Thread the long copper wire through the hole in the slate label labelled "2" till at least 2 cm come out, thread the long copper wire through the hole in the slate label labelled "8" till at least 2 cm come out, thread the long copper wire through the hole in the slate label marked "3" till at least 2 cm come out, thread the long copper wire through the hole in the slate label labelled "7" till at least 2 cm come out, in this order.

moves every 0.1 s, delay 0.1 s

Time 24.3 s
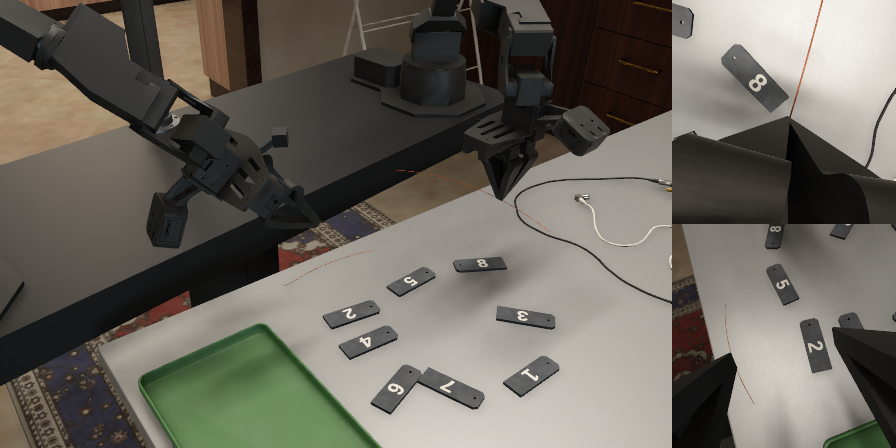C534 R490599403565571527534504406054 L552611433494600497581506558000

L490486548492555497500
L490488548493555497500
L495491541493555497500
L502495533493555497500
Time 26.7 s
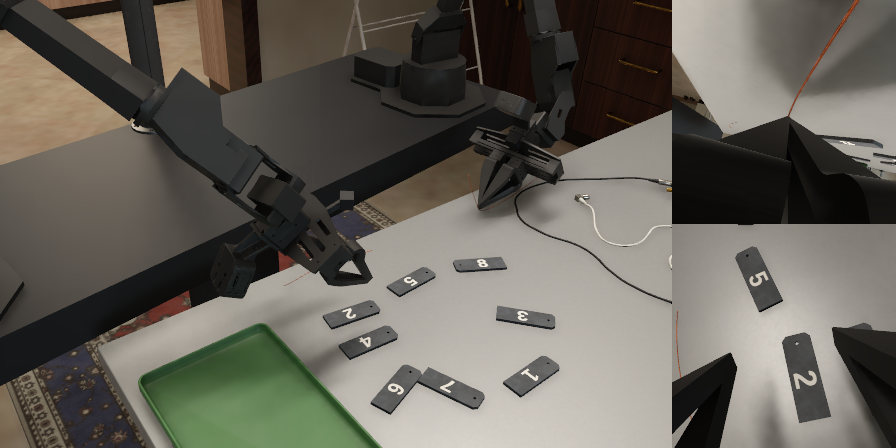C534 R505619402557577528534509406054 L555630457443554438573499432000

L501495498498499501500
L501494497498499500500
hold
hold
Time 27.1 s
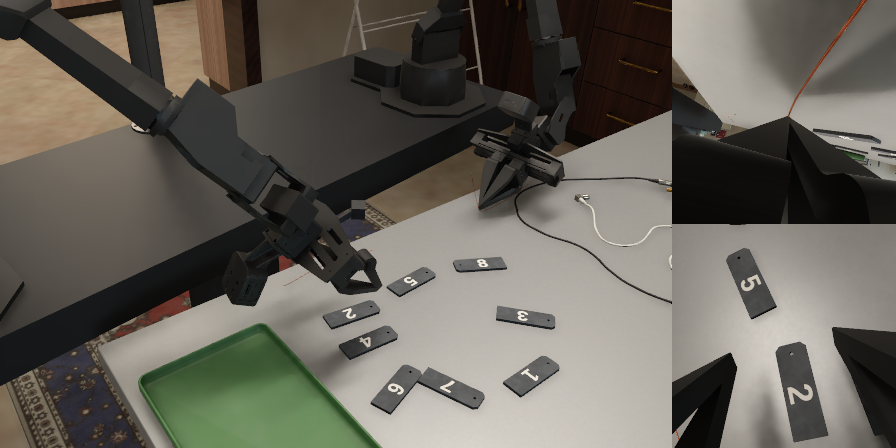C534 R507621402557577528533509406054 L556629457442551436574500433000

hold
R506496500500500498488
R507501499
R509509500
R512516501
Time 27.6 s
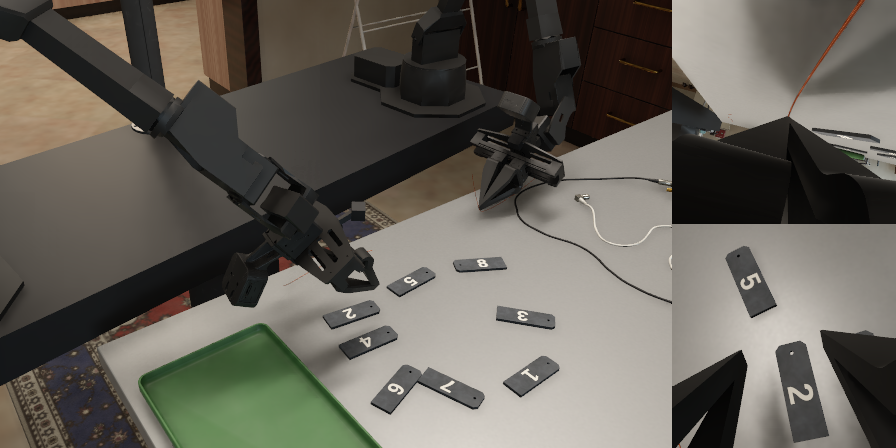C534 R507622402557577528534510406042 L556629457443551436574500433000

R513519501
R512519502
R509515502500501498500
R506510502 L501494498498500499500
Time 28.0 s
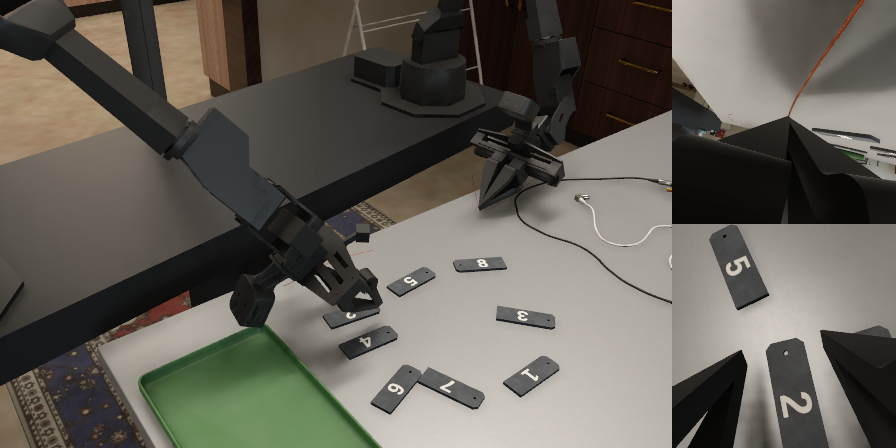C534 R509630402557577528534509406042 L556629457443551436574500433000

R506504501
R505501501
hold
R504498501500501499500
